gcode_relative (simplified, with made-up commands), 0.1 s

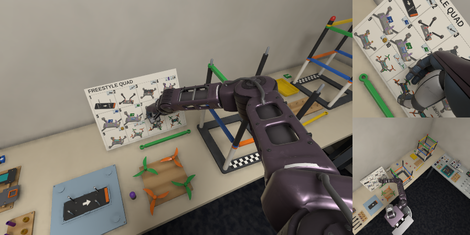R 612 -138 926, -1 0 -100, 94 33 0, 28, tips 13 19 105, 18 59 105, 3 60 105, -10 60 102, -23 61 91. Base. Head -23 47. Camera 125 -33 1481, 63 -26 -73, -39 -92 0

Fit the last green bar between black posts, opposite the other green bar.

G91 G1 X1.8 Y-8.0 Z-20.8 A0.0 B0.0 C-3.8 S28.0
